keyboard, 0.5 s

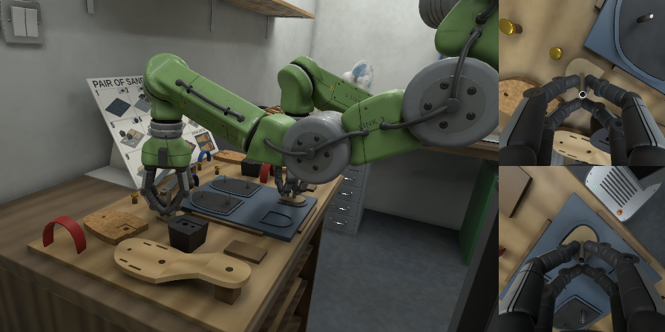R 117 305 736, 3 100 4, 30 3 -95, 3, tips 19 -9 147, 18 10 147, -18 6 146, -18 -6 146. L -146 317 629, 0 100 0, 100 0 5, 4, tips 19 10 146, 18 -10 146, -18 -6 146, -18 6 146. Base. Camera 365, 2 33 94, 100 -7 0

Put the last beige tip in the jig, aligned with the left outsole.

R> d5 r13 s1 i1 q8 j2 x3 thumb 0 -3 2 index 0 5 2 middle 0 4 2 ring 0 -5 2 L> r35 x4
